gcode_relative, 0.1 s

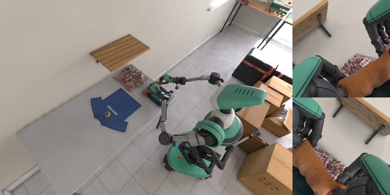R 670 -51 128, 49 18 -85, 80 30 52, 1, tips 16 36 125, 21 54 127, 1 52 127, -13 47 122, -27 49 109. L 674 72 133, 50 -17 -85, -80 28 -53, 0, tips 17 -45 122, 23 -60 126, 3 -57 126, -12 -50 122, -27 -53 110. Base. Camera 196 866 1225, 33 -50 -80, -73 -67 11

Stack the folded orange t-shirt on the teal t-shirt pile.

T1 G91 G1 X-8.5 Y0.0 Z-4.4 A0.0 B-0.2 C0.0 S0.0
T1 M100 (thumb) -1.0 -6.4 4.5
T1 M100 (index) 0.4 3.6 2.5
T1 M100 (middle) 0.2 1.6 1.2
T2 G91 G1 X-8.7 Y0.2 Z-4.4 A0.1 B-0.2 C0.0 S0.0
